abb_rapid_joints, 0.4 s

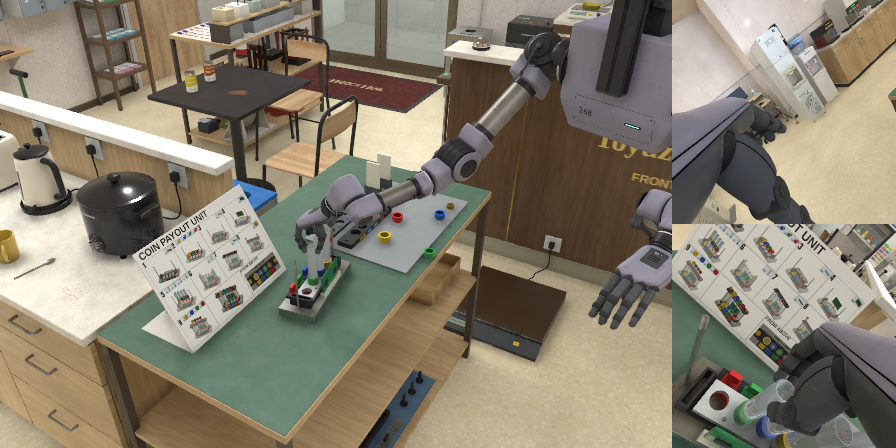R joints 39 11 43 -24 -62 62, 638 -471 169, 0 -1 -100, 50 -86 0, 20, tips 14 28 124, 22 64 125, 5 63 125, -12 43 56, -28 41 51. L joints 0 12 138 7 -80 11, 471 293 367, 34 -3 -94, -94 -3 -33, 96, tips 15 12 123, 26 -105 124, 5 -106 125, -16 -106 122, -40 -102 103. Torso joints 669. Base. Camera 1389 680 1116, -50 -68 -53, -80 60 -3
T_ROB_R: MoveAbsJ [39.0,10.9,43.5,-24.2,-62.2,62.0], vmax, fine, tool0;
T_ROB_R: g_MoveTo 20.3;
T_ROB_R: Set_thumb [14.4,28.5,124.2];
T_ROB_R: Set_index [22.0,64.2,125.4];
T_ROB_R: Set_middle [5.0,63.5,125.3];
T_ROB_R: Set_ring [-11.8,42.8,55.9];
T_ROB_R: Set_little [-27.8,40.6,50.7];
T_ROB_L: MoveAbsJ [0.0,11.7,137.6,7.1,-80.4,11.0], vmax, fine, tool0;
T_ROB_L: g_MoveTo 96.0;
T_ROB_L: Set_thumb [15.0,12.0,123.1];
T_ROB_L: Set_index [25.9,-105.4,124.4];
T_ROB_L: Set_middle [5.0,-106.2,125.3];
T_ROB_L: Set_ring [-16.1,-106.3,121.7];
T_ROB_L: Set_little [-39.7,-102.0,103.2];
Set_torso [668.8];
Set_base [0.0,0.0,0.0];

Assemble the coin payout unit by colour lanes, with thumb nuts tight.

T_ROB_R: MoveAbsJ [38.9,10.8,43.3,-24.2,-62.1,62.0], vmax, fine, tool0;
T_ROB_R: g_MoveTo 28.9;
T_ROB_R: Set_thumb [13.9,22.9,124.0];
T_ROB_R: Set_index [22.1,70.4,125.3];
T_ROB_R: Set_middle [5.0,69.5,124.9];
T_ROB_R: Set_ring [-11.7,42.8,55.9];
T_ROB_R: Set_little [-27.6,40.7,50.7];
Set_base [-0.2,-0.1,0.0];
